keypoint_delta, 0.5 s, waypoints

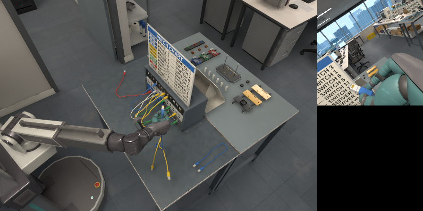R 18 881 606, 5 33 94, 100 2 -6, 0, tips 18 37 122, 16 60 122, 7 32 70, -8 28 64, -17 31 56. Base. Camera 1400, 0 80 59, 100 0 0

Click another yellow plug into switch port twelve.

R523518508451495495450494504t502527486i506470487m500500501r500500499l501500501 B500500500
